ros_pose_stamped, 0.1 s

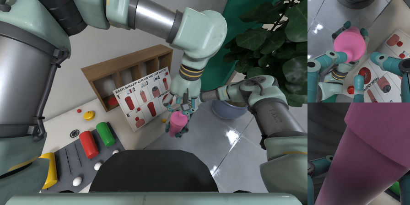R 335 -82 986, -78 62 -9, 62 78 2, 44, tips 0 -35 146, 22 15 144, -23 16 145. L 359 -94 1135, 4 4 -100, -30 95 3, 44, tips 0 30 147, 26 -15 146, -26 -15 146. Base. Head 0 48. Camera 106 -1 1445, 67 0 -75, 0 -100 0
right_pose: {position: {x: 0.3354, y: -0.0818, z: 0.9858}, orientation: {x: -0.238, y: -0.700, z: -0.227, w: 0.634}}
right_gripper: {position: 0.0439}
right_thumb: {thumb_x: 0.0000, thumb_y: -0.0352, thumb_z: 0.1463}
right_index: {index_x: 0.0220, index_y: 0.0150, index_z: 0.1442}
right_middle: {middle_x: -0.0230, middle_y: 0.0159, middle_z: 0.1446}
left_pose: {position: {x: 0.3586, y: -0.0939, z: 1.1350}, orientation: {x: -0.150, y: 0.988, z: 0.018, w: 0.021}}
left_gripper: {position: 0.0435}
left_thumb: {thumb_x: 0.0000, thumb_y: 0.0296, thumb_z: 0.1466}
left_index: {index_x: 0.0257, index_y: -0.0149, index_z: 0.1465}
left_middle: {middle_x: -0.0260, middle_y: -0.0147, middle_z: 0.1461}
base: {forward: 0.0000, left: 0.0000, turn_left: 0.000}
head: {pan: 0.000, tilt: 0.838}

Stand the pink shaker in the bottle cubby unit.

right_pose: {position: {x: 0.3331, y: -0.1429, z: 1.0016}, orientation: {x: -0.250, y: -0.695, z: -0.238, w: 0.630}}
right_gripper: {position: 0.0292}
right_thumb: {thumb_x: 0.0000, thumb_y: -0.0277, thumb_z: 0.1447}
right_index: {index_x: 0.0206, index_y: 0.0119, index_z: 0.1437}
right_middle: {middle_x: -0.0201, middle_y: 0.0116, middle_z: 0.1436}
left_pose: {position: {x: 0.3582, y: -0.0939, z: 1.1367}, orientation: {x: -0.150, y: 0.988, z: 0.018, w: 0.021}}
left_gripper: {position: 0.0432}
left_thumb: {thumb_x: 0.0000, thumb_y: 0.0295, thumb_z: 0.1461}
left_index: {index_x: 0.0259, index_y: -0.0151, index_z: 0.1465}
left_middle: {middle_x: -0.0253, middle_y: -0.0145, middle_z: 0.1462}
base: {forward: -0.0001, left: 0.0000, turn_left: 0.000}
head: {pan: 0.002, tilt: 0.838}
